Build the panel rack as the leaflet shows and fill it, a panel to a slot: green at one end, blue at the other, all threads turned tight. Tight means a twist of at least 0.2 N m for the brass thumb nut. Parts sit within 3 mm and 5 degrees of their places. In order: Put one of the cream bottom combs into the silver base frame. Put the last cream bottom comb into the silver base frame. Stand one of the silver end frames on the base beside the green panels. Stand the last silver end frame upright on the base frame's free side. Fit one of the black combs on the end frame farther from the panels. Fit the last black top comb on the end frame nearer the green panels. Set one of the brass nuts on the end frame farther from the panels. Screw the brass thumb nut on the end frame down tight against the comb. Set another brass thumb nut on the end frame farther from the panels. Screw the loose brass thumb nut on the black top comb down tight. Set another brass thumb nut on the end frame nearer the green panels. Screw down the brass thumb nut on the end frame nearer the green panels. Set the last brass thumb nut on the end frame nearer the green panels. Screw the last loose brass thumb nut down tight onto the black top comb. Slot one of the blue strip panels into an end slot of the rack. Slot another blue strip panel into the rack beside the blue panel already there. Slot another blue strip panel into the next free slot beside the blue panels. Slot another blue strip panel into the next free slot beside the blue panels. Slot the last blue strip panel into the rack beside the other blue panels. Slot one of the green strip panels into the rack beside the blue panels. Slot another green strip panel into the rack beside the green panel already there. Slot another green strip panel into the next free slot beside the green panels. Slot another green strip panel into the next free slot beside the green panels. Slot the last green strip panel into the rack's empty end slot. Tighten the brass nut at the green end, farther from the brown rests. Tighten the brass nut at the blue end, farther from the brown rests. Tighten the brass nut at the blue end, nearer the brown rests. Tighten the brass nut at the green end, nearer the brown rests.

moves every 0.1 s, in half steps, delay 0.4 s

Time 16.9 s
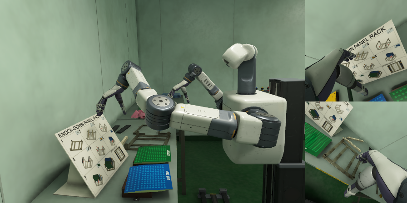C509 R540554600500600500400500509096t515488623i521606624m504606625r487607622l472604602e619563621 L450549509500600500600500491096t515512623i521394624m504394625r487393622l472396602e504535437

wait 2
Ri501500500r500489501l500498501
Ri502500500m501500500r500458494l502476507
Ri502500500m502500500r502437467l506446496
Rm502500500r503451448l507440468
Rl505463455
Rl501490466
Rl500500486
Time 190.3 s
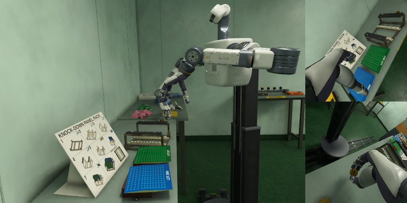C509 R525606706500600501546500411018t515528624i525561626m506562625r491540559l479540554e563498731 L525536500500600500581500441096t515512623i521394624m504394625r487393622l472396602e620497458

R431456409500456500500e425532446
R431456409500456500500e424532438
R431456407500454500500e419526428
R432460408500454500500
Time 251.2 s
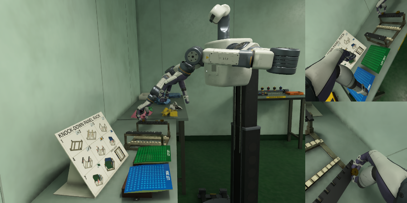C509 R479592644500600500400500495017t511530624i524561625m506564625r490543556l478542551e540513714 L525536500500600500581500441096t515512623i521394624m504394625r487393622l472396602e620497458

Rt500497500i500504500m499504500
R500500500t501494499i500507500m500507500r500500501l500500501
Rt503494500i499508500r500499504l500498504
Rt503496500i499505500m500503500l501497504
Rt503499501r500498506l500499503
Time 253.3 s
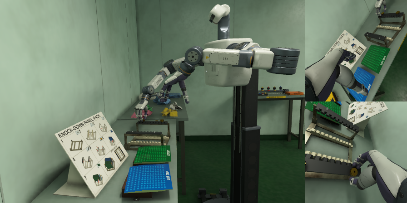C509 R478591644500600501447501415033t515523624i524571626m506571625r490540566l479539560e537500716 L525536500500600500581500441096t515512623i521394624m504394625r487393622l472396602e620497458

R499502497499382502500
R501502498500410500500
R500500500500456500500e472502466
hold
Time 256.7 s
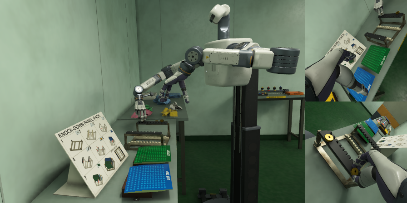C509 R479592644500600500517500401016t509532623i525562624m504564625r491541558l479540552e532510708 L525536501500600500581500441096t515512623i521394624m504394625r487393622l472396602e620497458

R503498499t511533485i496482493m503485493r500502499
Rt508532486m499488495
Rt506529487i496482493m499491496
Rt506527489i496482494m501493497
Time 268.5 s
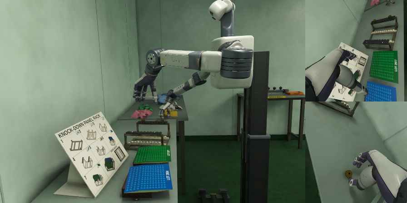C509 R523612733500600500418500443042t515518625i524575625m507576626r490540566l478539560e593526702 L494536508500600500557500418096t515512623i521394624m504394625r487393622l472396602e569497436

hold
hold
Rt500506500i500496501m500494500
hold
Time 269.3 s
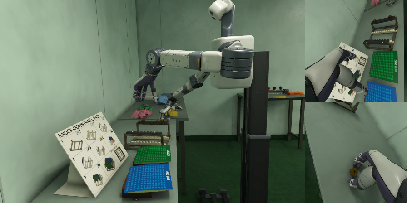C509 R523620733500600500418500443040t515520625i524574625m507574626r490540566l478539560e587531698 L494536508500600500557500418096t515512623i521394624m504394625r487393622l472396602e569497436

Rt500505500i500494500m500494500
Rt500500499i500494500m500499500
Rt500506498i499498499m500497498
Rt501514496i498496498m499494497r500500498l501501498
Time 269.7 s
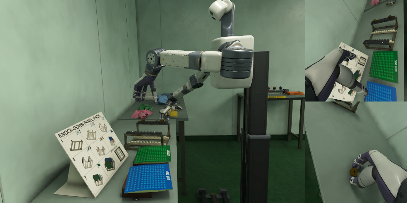C509 R523620733500600500418500443025t515526625i524567626m507566626r490540566l478539560e587531698 L494536508500600500557500418096t515512623i521394624m504394625r487393622l472396602e569497436

Rt502520494i498493497m499492496r500500497
Rt501515496i499493498m500493497r500500497l501500497
R498486496500496500500r500500497l501500497
R498462489500492500500r500500497
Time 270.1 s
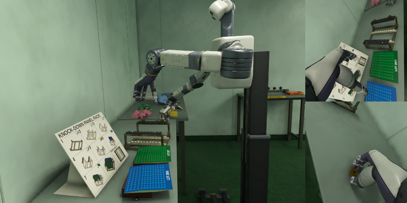C509 R523620733500600500418500443021t515527625i524563626m507563626r490540566l478539560e587531698 L494536508500600500557500418096t515512623i521394624m504394625r487393622l472396602e569497436

R496444466500482500500r500500497l500500498e551458535
R492442434499468502500t501515496r500500497l500500498e545454533
R487446406497454501500
R483450389498444499500t501517495i499492497m499492497r500501497l500501498
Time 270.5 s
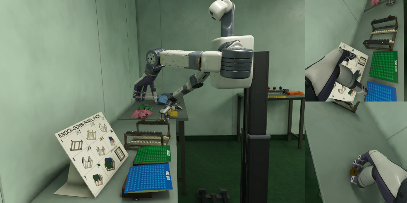C509 R523619733500600500418500443019t515529624i524563625m507563625r490540562l479539556e587531698 L494536508500600500557500418096t515512623i521394624m504394625r487393622l472396602e569497436

R481454383500440500500t501519494i498491497m499491496l500501498
R479454382500438500500t502520494i498490497
R479454382498438499500i498491497r499501499l500501499
R482454381498440499500
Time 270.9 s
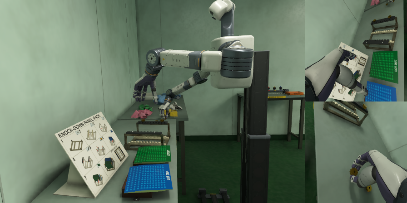C509 R522608722500600500431500427019t515529624i524563625m507563625r490540559l479539554e596523704 L494536508500600500557500418096t515512623i521394624m504394625r487393622l472396602e569496436

R481456383498440499500r500502499l500501499e461504490
R480456380500438500500
R479456382500438500500
R480456380498440499500
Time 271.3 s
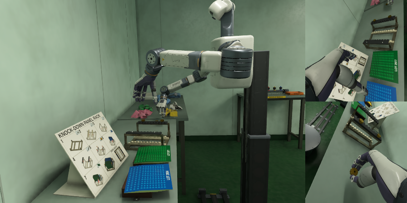C509 R518599698500600501467501405018t515529624i524563625m506563625r490541557l478541552e595520705 L494536508500600500557500418096t515512623i521394624m504394625r487393622l472396602e569496436

R482460381498440499500
R480464380498440499500
R480474377498440499500
R479482374500438500500e410520436
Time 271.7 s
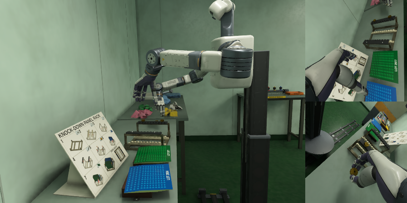C509 R514590674500600501509501400018t515529624i524563625m506563625r490543556l478542551e586522702 L494536508500600500557500418096t515512623i521394624m504394625r487393622l472396602e569496436

R481490376500440500500e409516428
R479496374500440500500
R479498374498440499500
R479498374498440499500e410492402
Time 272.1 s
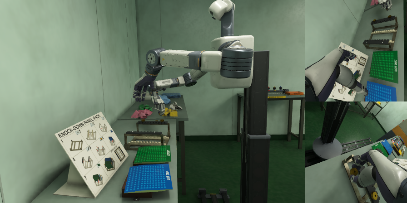C509 R510583650500600500550500413018t515529624i524563625m506563625r490543556l478542551e571527693 L494536508500600500557500418096t515512623i521394624m504394625r487393622l472396602e569496436

R480498373500440500500e406470400
R479498374500440500500t501519494i499490497m500491497e409456392
R481500376500440500500e418456379
R481498376499440502500e429452367
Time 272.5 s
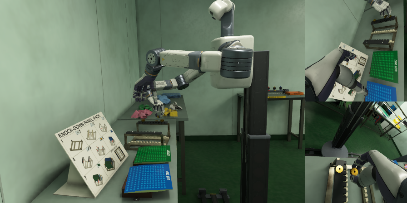C509 R507582625500600500581500441018t515529624i524563625m506563625r490543556l478542551e553531677 L494536508500600500557500418096t515512623i521394624m504394625r487393622l472396602e569496436

R481500376499440502500e447460355
R482504381499444502500e466470348
R487514402500454500500
R490524433500468500500
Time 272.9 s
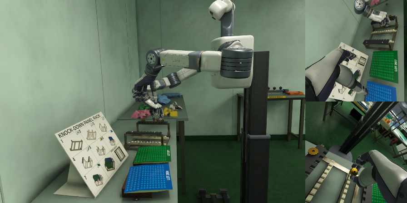C509 R502582600501600501598500480018t515529624i524563625m506563625r490543556l478542551e535523655 L494536508500600500557500418096t515512623i521394624m504394625r487393622l472396602e569496436

R494526467500482500500
R498516489
hold
hold
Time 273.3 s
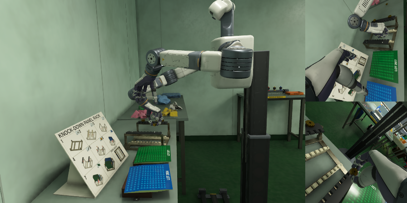C509 R499583576500600500598500518018t514530624i524563625m506563626r490543556l478542551e527517625 L494536508500600500557500418096t515512623i521394624m504394625r487393622l472396602e569496436

hold
hold
hold
R500500500
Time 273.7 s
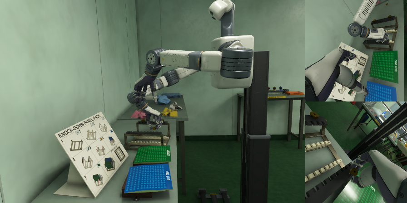C509 R498587572500600500597500526018t514530624i524563625m506563626r490543556l478542551e528518617 L494536508500600500557500418096t515512623i521394624m504394625r487393622l472396602e569496436

R500500500
hold
hold
R501508498
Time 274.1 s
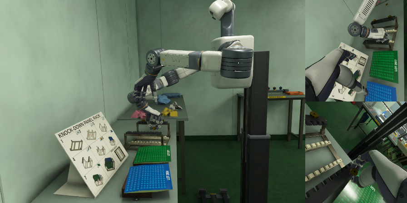C509 R498587572500600500597500526018t514530624i524563625m506563626r490543556l478542551e528518617 L494536508500600501557500418096t515512623i521394624m504394625r487393622l472396602e569496436

R501518498497500501500
R501522498
R500518500
R500510500
hold
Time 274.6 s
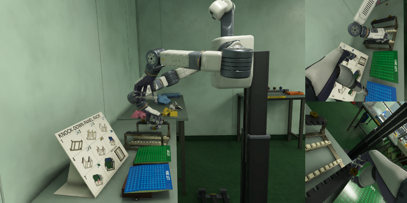C509 R498587572500600500597500526018t514530624i524563625m506563626r490543556l478542551e528518617 L494536508500600500557500418096t515512623i521394624m504394625r487393622l472396602e569496436

hold
hold
R500502500502532501500
R500502500502566501500
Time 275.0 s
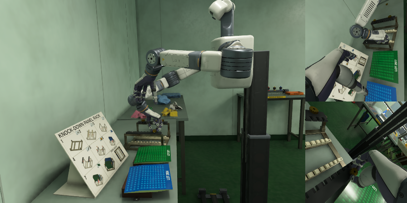C509 R499590571500600499597500526018t514529624i524563625m506563626r490543556l478542551e529519616 L494536508500600500557500418096t515512623i521394624m504394625r487393622l472396602e569496436

R500502500500598500500e501518580
R500502500500616500500t504519494m499490496
R501502503500626500500
R501502503498628499500e536536631
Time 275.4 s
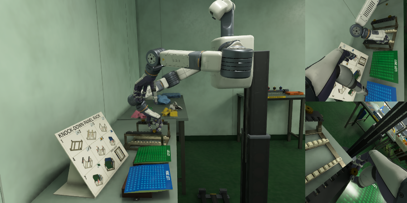C509 R499590571499600500599501513018t514529624i524563625m506563626r490543556l478542551e529520617 L494536508500600501557500418096t515512623i521394624m504394625r487393622l472396602e569496436

R499502502498628499500
R500502500498626499500
R500502500499614502500e543508597
R500502500499604502500
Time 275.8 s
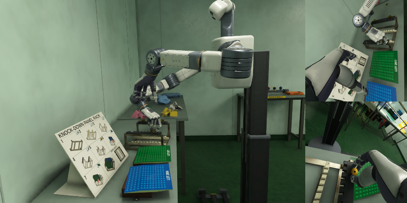C509 R498591571499600501579501439018t515529624i524563625m506562625r490543556l478542551e531525636 L494536508500600501557500418096t515512623i521394624m504394625r487393622l472396602e569496436

R500502500497596501500
R501502498497592501500
R501502498500590500500
R501502498500592500500
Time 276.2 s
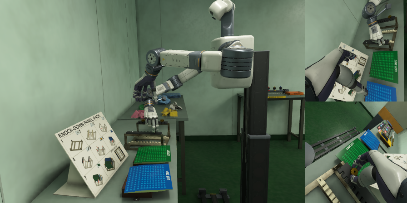C509 R498591572500600501509501400018t515529624i524563625m505562625r490543556l478542551e539529658 L494536508500600501557501418096t515512623i521394624m504394625r487393622l472396602e569496436

R501502498500598500500
R501502498502610501500
R501502498502620501500
R500502500502626501500e528570403
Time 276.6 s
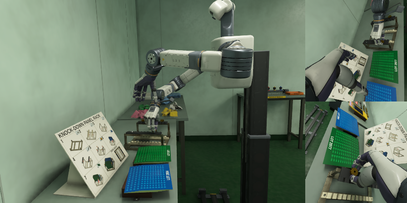C509 R498591572501600500449501414018t515529624i524563625m505562625r490543556l478542551e545532666 L494536508500600500557500418096t515512623i521394624m504394625r487393622l472396602e569496436

R498502499502628501500t502519494i498490497
R498502499502628501500e512544373
R500502500502610501500
R502502501503566499500
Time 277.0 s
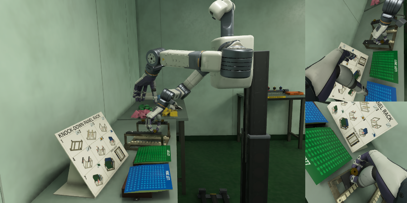C509 R499591572501600499403501474018t515529624i524563625m505562625r490543556l478542551e553545658 L494536508500600500557500418096t515512623i521394624m504394625r487393622l472396602e569496436

hold
hold
hold
hold
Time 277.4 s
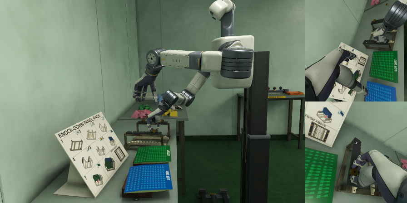C509 R498591571499600499414500550018t515529624i524562625m505562625r490543556l478542551e556555636 L494536508500600500557500418096t515512623i521394624m504394625r487393622l472396602e569497436

R498502499500494500500t502516495i498492497m500493497
R498502499500482500500t501506499i499497499m500497499
R497502501500446500500t500499500i500501500m500501500e494488559
R499500502501406498500t500497500i501503500m500503500
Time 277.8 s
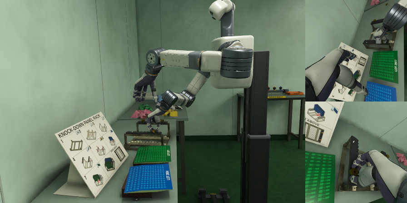C509 R499591572500600500416500554018t515529624i524562625m505562625r490543556l478542551e557555632 L494536508500600500557500418096t515512623i521394624m504394625r487393622l472396602e569497436

R499500502500382500500t499496500i500505500m500505500e485460618
R500498500498376499500t499495500i500507500m500508500r500498503l500499501
R501498498498376499500m501507500r500498506l501498505
R501496498498378499500t500499500m501504500r500498506l500499504e468422582
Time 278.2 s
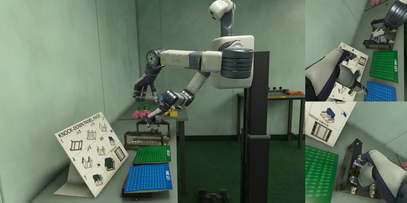C509 R498591571500600500405500532021t515527625i524564625m505563625r490543556l478542551e556554637 L494536507500600501557501418096t515512623i521394624m504394625r487393622l472396602e569496436

R501496498497388501500r500500503l500499503
R497496501497398501500r500500502l500500502
R499498502498408499500m500499500r500500502
R497498501498412499500r500499503l500500502
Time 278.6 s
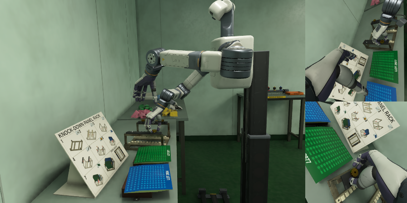C509 R499591571501600501413501451034t514522625i524571625m506571625r490541560l479540554e553545658 L494536508500600500557500418096t515512623i521394624m504394625r487393622l472396602e569497436

R498498499498414499500r500500502
R499498497498410499500r500500502l500500502
R499498497498404499500l501499502
R501498498498392499500
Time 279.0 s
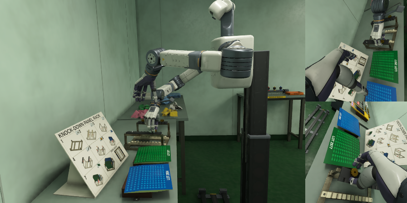C509 R499591572500600502464502407033t515522625i524571625m506571625r490540563l478540557e544530666 L494536508500600500557500418096t515512623i521394624m504394625r487393622l472396602e569496436

R501500498498382499500
R499500497498378499500
R501500498500378500500
R500500500500376500500
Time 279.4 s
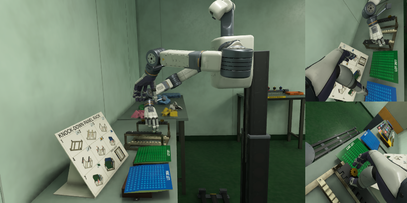C509 R499591572500600501527501404033t515522625i524571625m506571625r490540566l479539559e538526658 L494536508500600500557500418096t515512623i521394624m504394625r487393622l472396602e569496436

R500502500502378501500e481466378
R500500500502380501500
R499500502502412501500
R499500502503456499500
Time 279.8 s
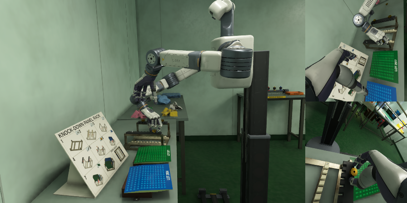C509 R499591571500600500590500456033t515522625i524571625m506571625r490540566l479539559e530523637 L493536508500600500557500418096t515512623i521394624m504394625r487393622l472396602e569496436

hold
hold
hold
hold
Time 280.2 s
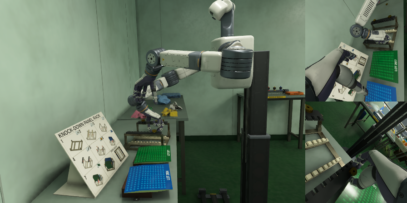C509 R499591571500600499597500523033t515522625i524571625m506571625r490540566l479539559e528518617 L494536507500600500557500418096t515512623i521394624m504394625r487393622l472396602e569497436

R500500500t500503500i500498500m500498500
R501500503t500506500i500496500m500495500
Ri500496500
R499500502499504502500t500505500i500496500m500495500
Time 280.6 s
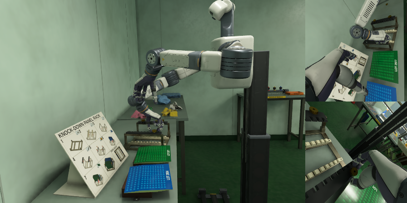C509 R499591571500600500597500526033t515522625i524571625m506571625r490540566l479539559e528518615 L494536508500600500557500418096t515512623i521394624m504394625r487393622l472396602e569497436

R499500502499528502500t501500500i500496500
R500500500500558500500t501508498i499498500m500497499
R500500500500588500500t502521493i498492498m500491496r500500497l500501498e500514570
R500500500500606500500t503530488i498488496m499487494l501500497
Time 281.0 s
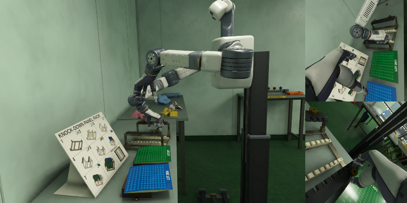C509 R499591572500600500597500526024t515527625i524567625m506566625r490540566l479539559e528518615 L494536508500600500557500418096t515512623i521394624m504394625r487393622l472396602e569497436

R501500503500614500500t504530488i498486495m499486494r500500497l501500497
R502500501498616499500t504531486i498485494m499485493r500500497l501500497e527528620
R503500499498618499500t505533485i498484494m500484493
R501500498500618500500t505531486m500485493r499500497l500500498
